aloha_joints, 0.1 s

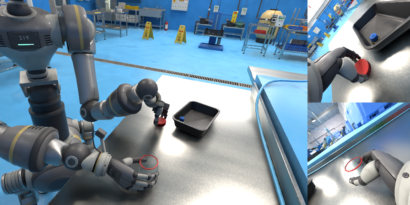R joints 75 -3 -82 57 -145 4 -78, 671 277 38, -11 94 -31, 99 12 0, 48, tips 14 10 105, 17 69 105, 3 71 105, -11 70 102, -23 66 92. L joints 39 -4 32 114 -60 -115 59, 440 437 17, 0 0 -100, 54 -84 0, 50, tips 14 -10 105, 20 -76 107, 5 -69 105, -8 -34 51, -18 -33 46. Torso joints 202. Camera 1003 96 461, -77 42 -48, 44 89 7
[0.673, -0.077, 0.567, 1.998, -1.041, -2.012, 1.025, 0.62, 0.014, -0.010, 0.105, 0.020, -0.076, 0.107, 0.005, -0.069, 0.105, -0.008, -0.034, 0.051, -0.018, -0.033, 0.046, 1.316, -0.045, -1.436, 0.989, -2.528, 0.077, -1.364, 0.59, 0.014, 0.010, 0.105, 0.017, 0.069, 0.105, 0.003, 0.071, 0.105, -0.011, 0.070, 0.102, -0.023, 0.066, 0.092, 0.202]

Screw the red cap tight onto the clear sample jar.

[0.673, -0.077, 0.566, 1.998, -1.041, -2.012, 1.026, 0.44, 0.013, -0.023, 0.103, 0.020, -0.076, 0.107, 0.005, -0.057, 0.102, -0.008, -0.034, 0.049, -0.018, -0.034, 0.043, 1.315, -0.045, -1.436, 0.988, -2.528, 0.077, -1.364, 0.41, 0.015, 0.039, 0.099, 0.017, 0.053, 0.103, 0.003, 0.061, 0.104, -0.010, 0.067, 0.102, -0.023, 0.066, 0.092, 0.202]
